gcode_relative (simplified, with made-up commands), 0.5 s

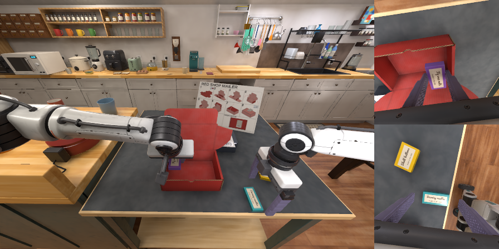R 394 -265 61, 0 0 -100, -100 0 0, 119. L 489 47 123, 47 1 -88, 0 100 1, 47. Base. Head 0 34. Camera 159 -1 519, 82 0 -57, 0 -100 0

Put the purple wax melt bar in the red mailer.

T2 G91 G1 X0.6 Y-9.6 Z-0.3 A0.0 B0.0 C0.0 S36.9
